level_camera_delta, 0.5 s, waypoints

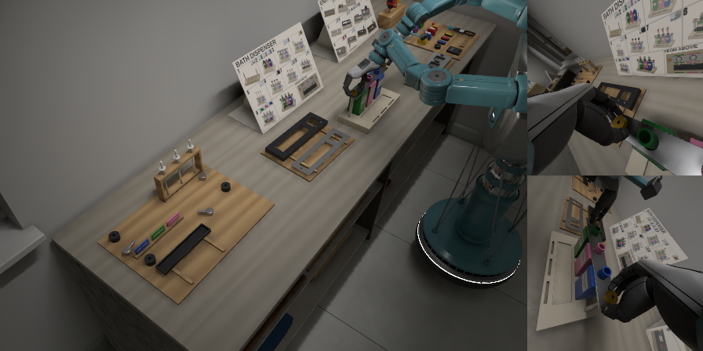R 503 983 1612, 1 100 0, -98 1 -19, 26, tips 16 26 124, 24 67 125, 6 68 125. L 352 982 1413, 0 100 0, 93 0 37, 24, tips 16 -27 124, 23 -65 125, 6 -67 124. Base. Camera 1139, 0 72 70, 100 -1 0

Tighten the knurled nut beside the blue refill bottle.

R499499501499489500501t499501500i500499500m500499500 L501500500499489500499t500499500i500500500m500502501 B500500500
